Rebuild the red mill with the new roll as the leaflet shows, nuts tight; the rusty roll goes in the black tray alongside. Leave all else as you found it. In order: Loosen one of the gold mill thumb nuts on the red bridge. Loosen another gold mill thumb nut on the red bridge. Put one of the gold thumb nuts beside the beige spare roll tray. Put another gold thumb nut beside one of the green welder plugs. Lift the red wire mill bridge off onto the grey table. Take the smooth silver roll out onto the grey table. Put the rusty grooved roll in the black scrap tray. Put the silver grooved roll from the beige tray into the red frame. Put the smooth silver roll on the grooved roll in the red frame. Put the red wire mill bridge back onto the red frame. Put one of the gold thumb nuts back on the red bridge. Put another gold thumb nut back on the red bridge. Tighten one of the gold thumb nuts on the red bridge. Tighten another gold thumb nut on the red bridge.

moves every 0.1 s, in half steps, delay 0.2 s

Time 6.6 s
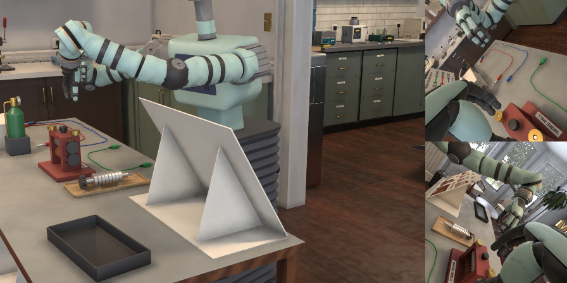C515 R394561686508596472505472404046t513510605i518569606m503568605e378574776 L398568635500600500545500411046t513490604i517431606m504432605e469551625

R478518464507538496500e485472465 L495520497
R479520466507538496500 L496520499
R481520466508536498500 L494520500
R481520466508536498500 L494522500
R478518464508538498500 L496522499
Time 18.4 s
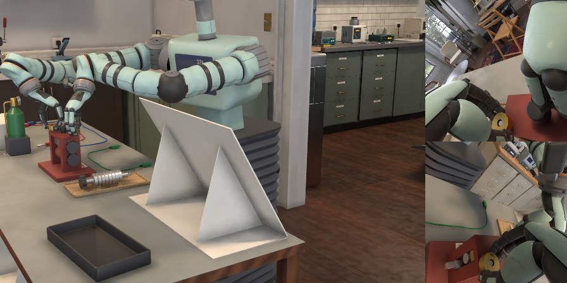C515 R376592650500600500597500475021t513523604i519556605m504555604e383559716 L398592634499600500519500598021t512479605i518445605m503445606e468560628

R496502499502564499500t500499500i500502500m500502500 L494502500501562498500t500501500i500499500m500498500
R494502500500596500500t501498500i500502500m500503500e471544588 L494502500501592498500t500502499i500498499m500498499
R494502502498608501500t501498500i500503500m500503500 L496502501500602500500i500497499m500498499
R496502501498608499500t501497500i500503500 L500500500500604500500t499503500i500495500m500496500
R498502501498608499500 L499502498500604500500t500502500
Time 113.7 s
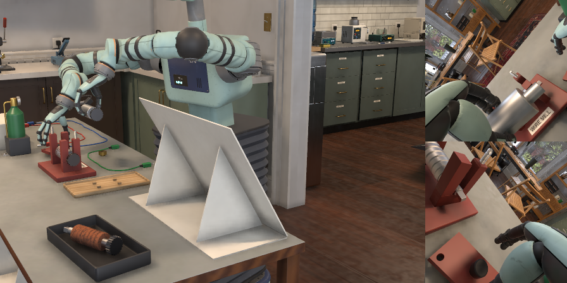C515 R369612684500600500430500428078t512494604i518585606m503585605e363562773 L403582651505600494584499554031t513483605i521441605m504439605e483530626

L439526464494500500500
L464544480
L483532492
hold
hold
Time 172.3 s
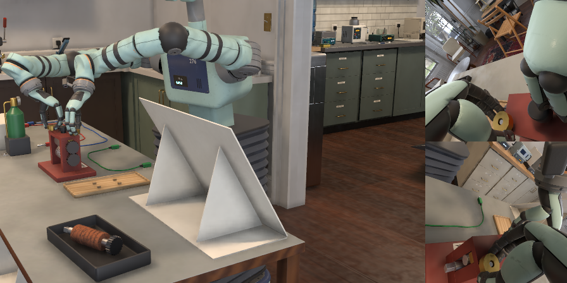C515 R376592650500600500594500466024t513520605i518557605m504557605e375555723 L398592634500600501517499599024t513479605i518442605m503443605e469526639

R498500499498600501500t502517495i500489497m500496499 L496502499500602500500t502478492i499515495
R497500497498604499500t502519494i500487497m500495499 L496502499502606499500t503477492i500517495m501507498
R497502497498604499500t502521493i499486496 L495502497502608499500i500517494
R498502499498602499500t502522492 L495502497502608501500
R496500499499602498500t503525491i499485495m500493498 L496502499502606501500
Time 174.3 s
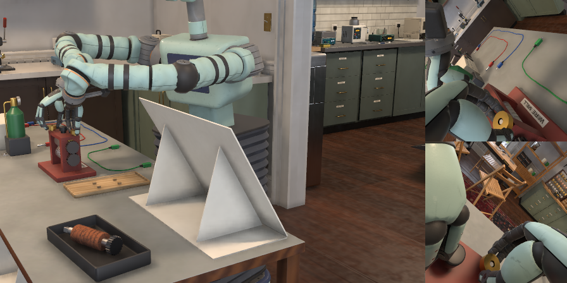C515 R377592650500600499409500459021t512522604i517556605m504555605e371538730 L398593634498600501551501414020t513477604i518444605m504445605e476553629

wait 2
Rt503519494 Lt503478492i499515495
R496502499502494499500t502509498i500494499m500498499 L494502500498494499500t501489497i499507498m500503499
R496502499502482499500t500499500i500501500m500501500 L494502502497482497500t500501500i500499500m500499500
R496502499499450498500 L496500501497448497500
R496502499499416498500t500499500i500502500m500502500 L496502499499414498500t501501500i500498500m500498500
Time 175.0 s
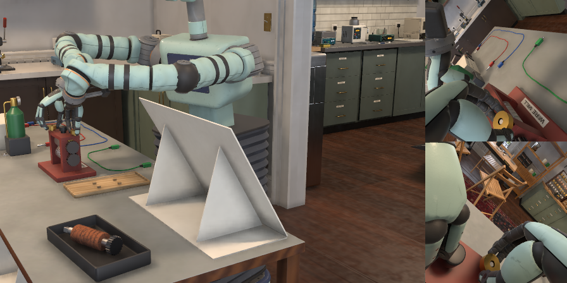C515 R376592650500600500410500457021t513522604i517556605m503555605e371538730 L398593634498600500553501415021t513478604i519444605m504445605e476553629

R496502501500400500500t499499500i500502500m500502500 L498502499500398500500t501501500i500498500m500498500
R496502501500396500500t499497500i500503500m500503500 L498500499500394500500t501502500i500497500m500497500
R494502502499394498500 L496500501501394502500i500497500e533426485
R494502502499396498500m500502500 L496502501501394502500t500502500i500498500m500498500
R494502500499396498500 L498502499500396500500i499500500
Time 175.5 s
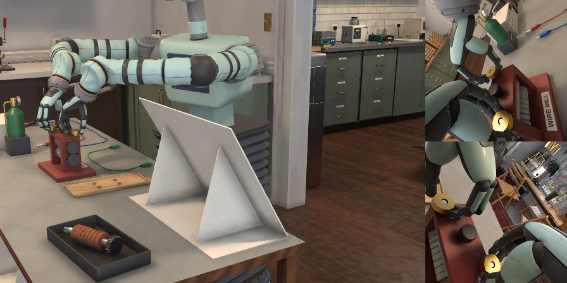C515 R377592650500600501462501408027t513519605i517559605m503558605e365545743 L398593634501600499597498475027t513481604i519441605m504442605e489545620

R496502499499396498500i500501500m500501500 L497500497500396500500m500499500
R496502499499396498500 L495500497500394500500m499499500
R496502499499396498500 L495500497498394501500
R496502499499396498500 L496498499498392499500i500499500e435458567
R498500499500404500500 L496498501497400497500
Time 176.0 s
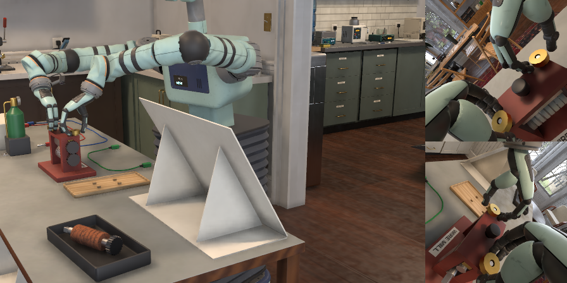C515 R376592650499600501556501417031t512517605i517561605m503560605e366555740 L398593634501600501574499568030t513482604i518440605m504440605e482531626

R498500499500440500500 L496498501496438499500
R498502499502478501500 L496498501498478499500
R498502499
hold
Rt500504500i500497500m500498500 Lt500497500i500501500m500502500
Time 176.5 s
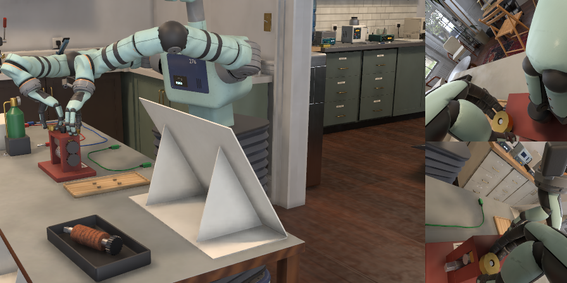C515 R376593650500600500595500469031t512517605i517561605m503561605e375554722 L398593634500600501514499599031t513482604i518439605m503439605e468526640

R496502499500502500500t500506500i500495500m500496500 L496502499499502498500t500495500i500504500m500504500
R496502499500504500500m500496500 L495502497499504498500
R496502499500506500500t500502499i500499500m500501500 L496502499500506500500t500496500i500504500m500504500
R498502499500516500500t501511497i500494498m500499499 L496502499500516500500t500497499i500501500m501500500
R498502499500548500500t502520493i500488496m500495498 L496502499500550500500t501489497i500505499m500502499
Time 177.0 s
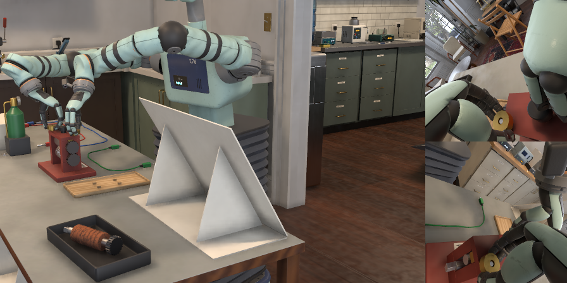C515 R376592650500600500595501468025t512521605i517558605m503557605e375554722 L398593634501600500516499599025t513479605i518441605m503443605e468526640

R496502499500580500500t503525491i500485495m500493498 L496502499500586500500t501483495i500510498m500504499
R498500499499596498500 L498502499500602500500t501481494i500511497m500506498
R497500497498598499500t504523492i498484495m501494498 L497502497500606500500t501479493i499512497m501507498
R497500497498598499500m501494498 L495502497500608500500t501478492i499513496m501508497
R497500497498598499500t505524491 L495502497502608501500
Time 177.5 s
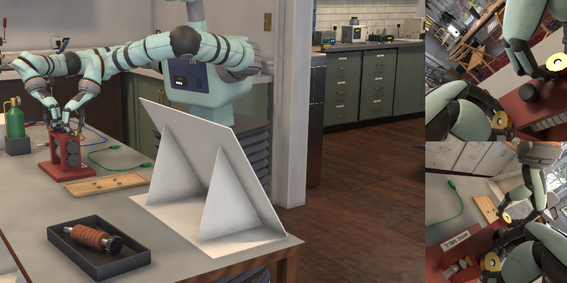C515 R376593650499600501572502430020t511524604i519556605m503556604e367556737 L398593634501600500558500581021t514477604i518443605m503443605e479530629

R495502497499598498500 L495502497502606501500t501476491i500515495m500509497
R496502499499600498500 L495502495501606502500
R496500499500600500500 L493500496502606499500
R495500497500600500500 L493500498502606499500
R495502497500600500500 L494502500502606501500
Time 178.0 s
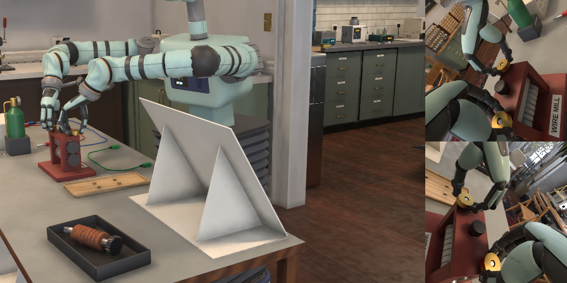C515 R377593650501600501477501403020t512523604i518556605m504556604e364546745 L398593634501600498599499485020t514476604i519444605m503444605e490543620

R495500497501592502500 L494502500502600501500t500477492i498514496
R493500498501558502500 L494500500502564501500
R494500500501522502500 Lt500479493i498513496m501507498
L492500502500504500500t499481494i499511497m501506498
Lt499483495i499510497m501505498
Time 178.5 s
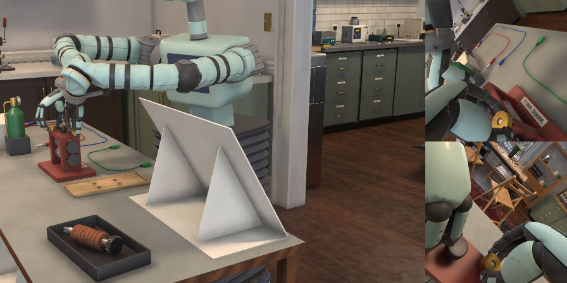C515 R377593650501600499414500449020t512523604i517556605m504556604e369539733 L398593634499600500553500415020t514476604i518443605m503445605e476552629

Rt503518494i500489496m500495498 Lt499488497i500507498m501504499
R496500499502494499500t501506499i500496499m500498500 L494502500499494498500t500496499i500502500m500501500
R496500499502482499500t500499500i500501500m500501500 L494502500499482498500t501500500i500499500m500499500
R496502499502450499500t500499500i499501500 L494502500500448500500t500501500i500498500e563490455
R496502499500418500500t500499500i499502500m500502500 L495502497500412500500i500498500m500498500
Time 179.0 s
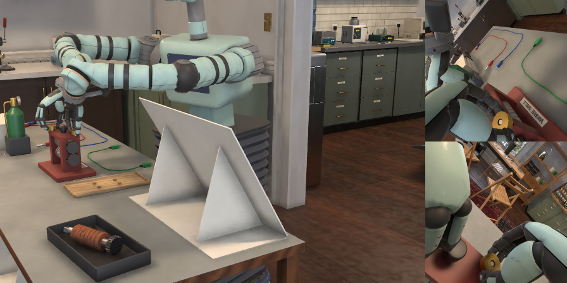C515 R377593650500600499413500450021t512523604i518556605m503556604e369539733 L398593634499600500552500414021t514478605i518444605m503444605e476552629

R496502501500404500500t499499500i500502500m500503500 L498502499500398500500t500501500i500498500m500497500
R494502502499400498500t499498499i500503500 L496502501501396502500t501503500i500496500m500496500
R494502502499400498500i500502500 L496500501501394502500t501503499
R494502500499402498500t500499500i500501500 L498500501502396501500i500499500
R494504500499400498500t500499500 L498500499502394501500t499501500m500499500
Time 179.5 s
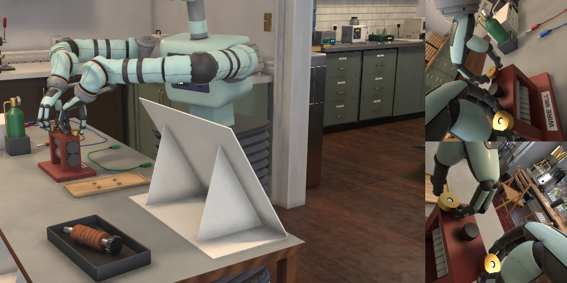C515 R377592650500600501469501405027t513519604i517559605m503559605e365546744 L398593634501600498597499475028t514481605i518440605m503441605e489544620

R496504499499400498500m500501500 L496500499500394500500e467442531
R496502499499402498500i500501500 L496500499498394499500
R498500499499400498500 L495500497498392499500t499500500
R498500499500400500500 L496498499498394499500
R498502499500408500500t500500501m500500501 L496498501498402499500
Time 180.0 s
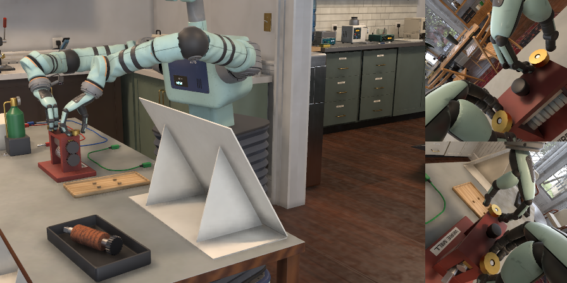C515 R376593650500600501558501419030t512518604i517560605m503560605e366555739 L398593634500600501573499568031t513483605i518439605m503439605e481528628

R498502499502442499500 L496498501498438499500
hold
L496500501499496498500
R496500499501500502500
R496500499
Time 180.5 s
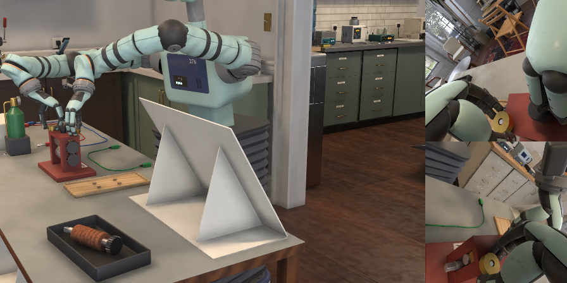C515 R376593650501600500595499469031t512518605i517561605m503561605e375555722 L398593634500600500515500599031t513483604i518439605m503439605e468525641

hold
Rt500504500i500498500m500497500 Lt500497500i500503500m500503500
R496502499500502500500t500506500i500495500m500495500 L496502499t500495500i500505500m500505500
R496502499500504500500 L496502499500504500500i500505500
R498502499500506500500t500501499i500498500m500499499 L496502499500506500500t500499500i500501500m500501500
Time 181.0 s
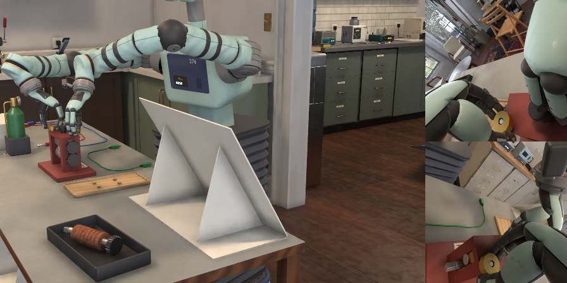C515 R376592650500600500595500469028t512519605i517560605m503559606e375554722 L398593634500600500515500599029t513482604i518440605m503441605e468525641

R498502499500514500500t501510498i500495499m500497499 L496502499500514500500t501490498i499506498m500502499
R496502499500548500500t502520494i500490497m500494498 L496502499500542500500t501481494i499512496m500505498
R496502499502584499500t503527490i500486495m500492497 L496502499500570500500t502475491i499516495m500507497e559498441
R498502499499600498500 L496500499500582500500
R498502499498604499500t504525491i499484495m501491497 L496500499500584500500t502476491i500517495m501507498
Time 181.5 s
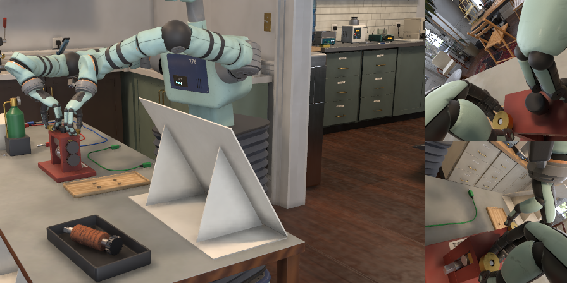C515 R376593650499600501583502445021t512523604i518557605m503556605e372555728 L398593634500600500537500593021t513477604i517443605m503445604e471525637

R499502498498604499500t505525491 L495502497500586500500
R499500498498594499500 L495502497500580500500
R499500498498558499500t505522492i499487496m500494498 L495500497500550500500t502478492i498515495
R498500499498520499500t506517495i499491498m500496499 L495500497t502480493i498513496m500506498
Rt506513497i499494499m500497499 Lt501483494i498511496m500504498
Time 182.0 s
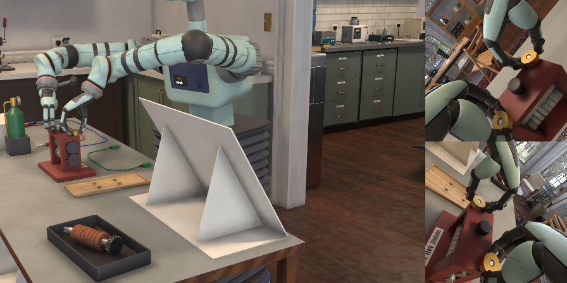C515 R376593650500600501508501400020t510523604i518556605m503555605e364550745 L398593634500600499590500543020t513477604i519444605m503445605e485531624

Rt506510498i499496499m501498499 L495500497502500501500t501485496i499509497m500503499
R497502497500500500500t504508498i499496499 Lt501487496m501502499
Rt503506499i499497499m500498499 L496500499500500500500t501485496m501503499
Rt502507498 Lt501483495i499511497
Lt500486496i499509498m500503499
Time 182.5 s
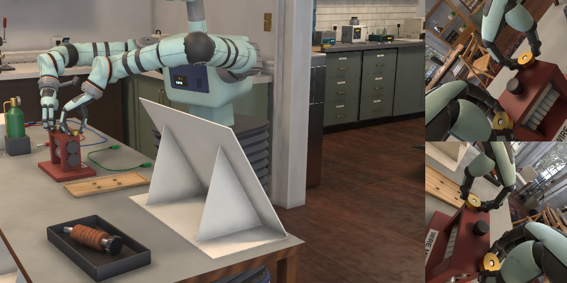C515 R376593650500600500503500400022t513522605i518557605m503555605e364549746 L398593634500600500592500540021t513478604i518444605m503445605e487532623

R498502499500494500500t500503500i500499500m501500500 L496500499500494500500t500495499i500503499m500501499
R498502499502482499500t500499500i500501500m501501500 L496502499500484500500t500501500i500499500m500499500
R496502499502448499500t500499500i500502500m501502500 L498502499501456498500t500501500i500499500m500499500
R496502499502416499500t500499500i500502500m500502500 L498502499501430498500t501502500i500498500m500498500
R494502500500400500500t500498500i500503500m500503500 L494502500500418500500t501502500i500498500m500498500e459460542
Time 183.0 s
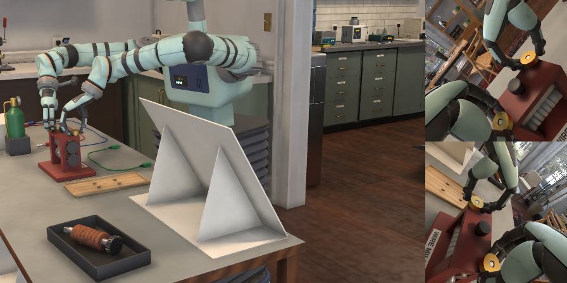C515 R377593650500600501515501401025t513520605i518558605m504557605e364550746 L398593634500600500587500549023t513479604i518443605m503444605e486532624

R496502499500396500500t500497500i500503500m500503500 L494500502498414501500t501503500i500497500m500497500
R496502499500396500500i500502500 L496500501498414499500i500498500
R498500499500404500500m500502500 L498500501499420498500t500502500m500498500
R498500499500440500500 L498500499499450498500t499501500m500498500
Lt499500500
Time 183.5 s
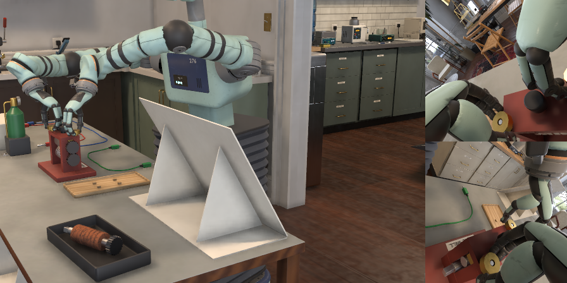C515 R376593650500600500588500453031t513517605i517561605m504560605e371555730 L398593634500600501529499596030t514482604i518439605m503441605e472525636

hold
Li499500500
L494502502
Rt500501500
Rt500507500i500495500m500495500 L496502499t500495500i500505500m500504500
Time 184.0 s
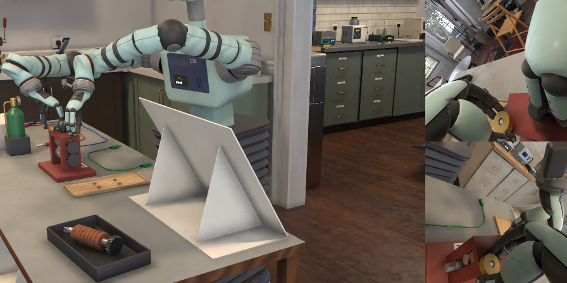C515 R376592650500600500595500469032t513517605i517561605m504561605e375554722 L398593634501600500515500599031t513483604i518439605m503439605e468525641

R495502497502502499500 L496502499500502500500
R496502499502506499500t500506500i500495500m500495500 L496502499500504500500i500505500m500504500
R498502499500508500500t500501499i500499500 L496500499500508500500t500501500i500501500m500504500
R498502499500526500500t501511497i500494498m500498499 L496500501500528500500t500499500i500502500m500499501
R496502499500558500500t502521493i500488496m500495497 L496502501500560500500t501489497i500507498m500501499
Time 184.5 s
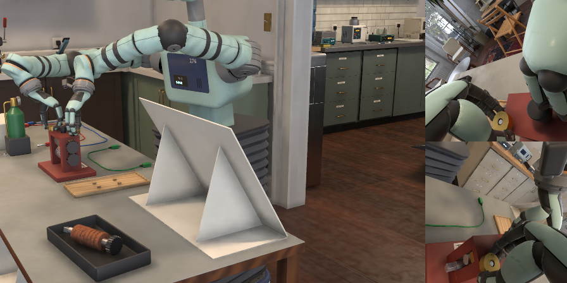C515 R376593650500600501594501466024t513521605i518558606m504557605e375554722 L398593634501600500517500599024t513480605i518442606m503443605e468525641

R496502499500582500500t503527490i499484495m500493497 L496502499500584500500t501480494i500513496m500504498
R498500499498588499500 L498502499500592500500t502476492i499516494m500508497
R498500499498588499500m500493498 L497500497500592500500i499517494
R497500497498588499500 L497502497502592499500t501477491m501508497
R497500497498588499500t506525491 L497502497502592501500i500518494
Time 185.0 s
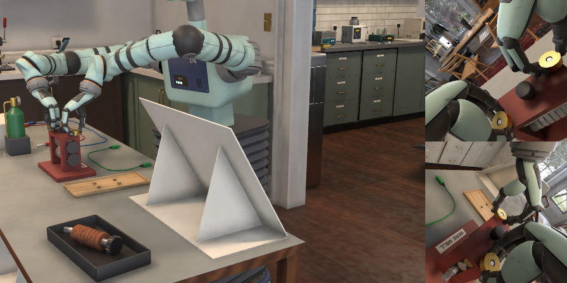C515 R376593650499600501556501417020t511523604i518556605m503556604e367555738 L398593634501600499574500568020t515477604i517444605m503444605e479528629

R495500497499588498500 L495500497502592501500t498477492m501507498
R493502498499590498500 L495500497500592500500t496478492
R493502498500590500500 L495500495500592500500
R491500498500570500500t511525491m500492497 L493502498502572501500
R493500498498536501500t514525491 L494502500502536501500t494478492
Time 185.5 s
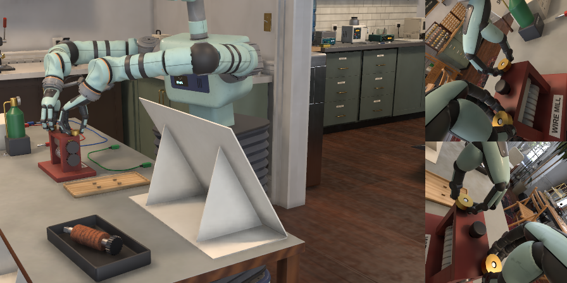C515 R377593650501600500476501403020t506523604i518554605m503557605e364547745 L398593634501600498599499488019t518476604i519444605m503445605e490539620

R496500499 Lt491478492m501505498
L496502499502502499500
Rt515525490i499485494 Lt490477491i499515494
hold
Rt516525490m501494498 L495502497
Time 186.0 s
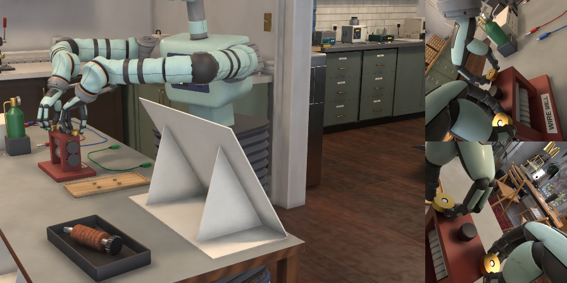C515 R376593650500600499454499411019t506524604i518556605m503554604e365544743 L398593635499600500593500464018t519476604i519446605m503446605e489546620

hold
L495502497
Rt517525490i498484494
R497500497502502499500t511516496i498490497m500496499 L495502495t494486496i499508498m501504499
R497500497502504499500t502503500i500498500m500499500 L494502493500502500500t499498500i500501500m500501500
R499500496502506499500t500499500i500501500m500501500 L494502493500504500500t500501500i500499500m500499500
R498500499500508500500t500499500i500502500m500502500 L495502495499504498500t500501500i500499500m500499500
R498502499500508500500t501499500i500502500m500502500 L495502495499504498500t498501500i500499500m500498500
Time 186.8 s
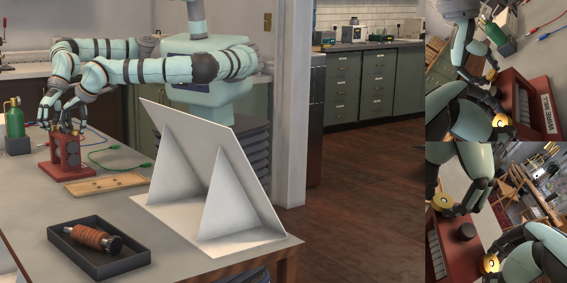C515 R376593650500600500453500412021t506523604i519556605m503555605e365544743 L398593635499600500593501464020t519477605i519446605m503445605e489546620

R498502499500508500500t502499500i500503500m500503500 L495500497500504500500t498502500i500498500m500497500
R496498499t504492500i500507500m500507500 L495500497500504500500t497507500i499492500m500492500
R496488499502504499500t506486500i499513500m500512500 L496502499502504499500t495514499i499485499m500488500
R496472501t505482500i499516500m500516500 L496502501502504499500t495517499i498481499m500484500
R497446505499502498500t503486500i499514500m500514500 L498498501499504498500t497514500i499486500m500486500
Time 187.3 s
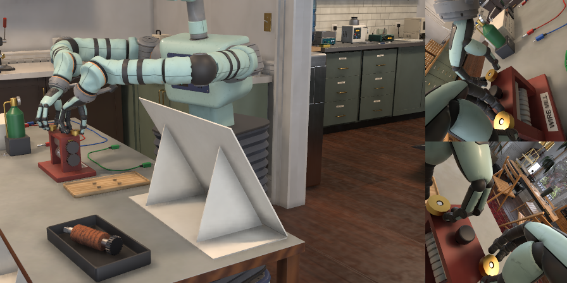C515 R377592650500600500448500414033t508517604i519562605m503561605e365543742 L398592634499600499592500460031t517483605i519439605m503439605e488547620

R497436513499506498500i499507500 L496488501
R497448521500516500500t501497500 L494472502500502500500i500495500
R497468530500524500500 L498456499i500496500
R499480537500530500500 L504442491
R499484544502534499500 L514442482i500500501
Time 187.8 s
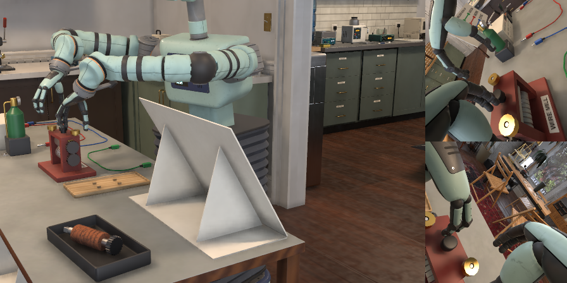C515 R377578653500600500440500420064t512501604i518577605m503577605e366536744 L398588634500600500590500457064t513499604i518423605m503423605e488545621

R499486546502536499500 L527454470500498500500i500501500
R499488546502536499500 L539464459
R499488546502536499500 L544472455499498498500i500501500
R500488548502536499500 L541478458t499500500
R498488548502534499500 L534482464
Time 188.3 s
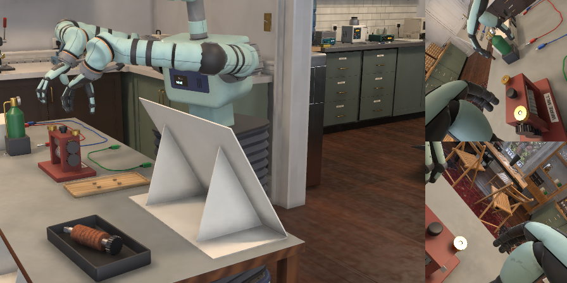C515 R377574665500600499418500443064t513501604i518577605m503577605e366527749 L406575627499600499591501458065t513499604i518422605m503423605e495539618

R498490540502528499500 L523488476e543488489
R497496519502516499500 L507496488
L499500496
hold
R496502499
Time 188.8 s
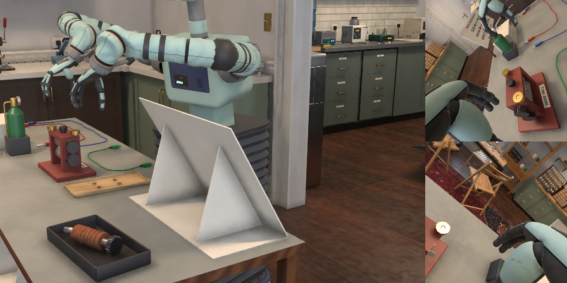C515 R378571675500600499407500464064t513501604i518577605m503577605e367520752 L413571620499600499591500459064t512499604i518422606m503423605e502536615

L496500499500498500500
hold
hold
hold
hold
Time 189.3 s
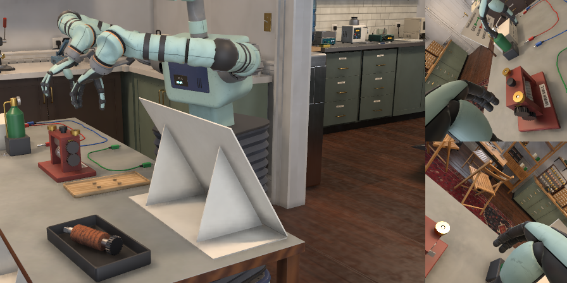C515 R378571675500600500407500464064t513501604i518577605m503577605e367520752 L413571620500600499591500459064t512499604i518422606m503423605e503536615

hold
hold
hold
hold
hold
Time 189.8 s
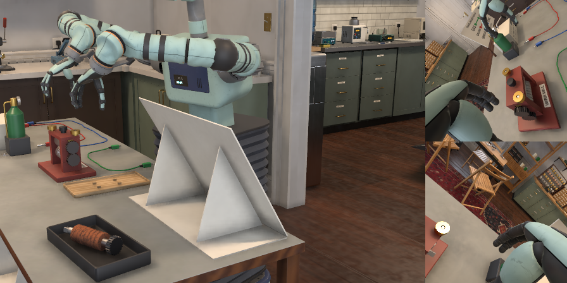C515 R378571675500600500407500464064t513501604i518577605m503577605e368520752 L413571620500600499591500459064t512499604i518422606m503423605e503536615

hold
hold
hold
hold
hold
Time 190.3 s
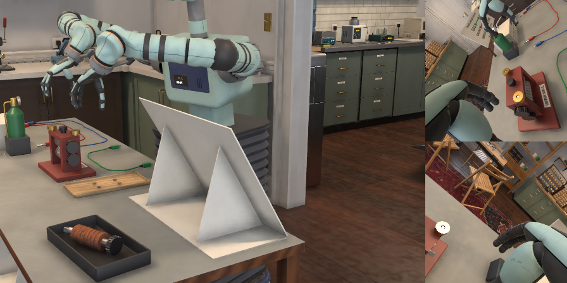C515 R378571675500600500407500464064t513501604i518577605m503577605e368520752 L413571620500600499591500459064t512499604i518422606m503423605e503536615

done
